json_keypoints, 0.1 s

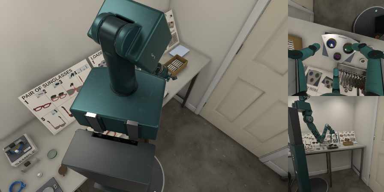R 457 -78 177, 11 -7 -99, -65 75 -13, 97, tips 0 -57 152, 49 28 153, -49 28 152. Base. Camera -200 -91 965, 56 10 -82, 20 -98 2
{"arm": {"points": [443.9, -68.8, 295.7, 494.8, -121.7, 184.3, 419.3, -33.7, 169.3], "thumb": [0.0, -56.9, 152.5], "index": [49.1, 28.4, 152.5], "middle": [-49.2, 28.4, 152.4]}, "base": [0.0, 0.0, 0.000]}

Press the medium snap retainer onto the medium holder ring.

{"done": true}
